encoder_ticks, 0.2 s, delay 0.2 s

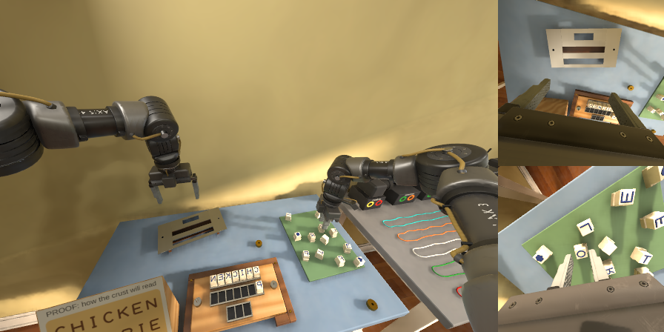R joints 98 46 -125 85 -62 8 56, 546 -426 60, 0 0 -100, -96 27 0, 31. L joints 116 10 -117 77 -75 29 155, 597 139 264, 0 0 -100, 0 -100 0, 110. Torso joints 801. Base. Camera 137 -17 658, 83 -16 -54, -19 -98 0
3168,2566,626,3019,1347,2138,2683,31,3365,2166,722,2926,1197,2383,3809,110,801,0,0,2048

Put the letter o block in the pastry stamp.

3139,2560,628,3006,1366,2126,2680,31,3365,2166,722,2926,1197,2383,3809,110,801,0,0,2048
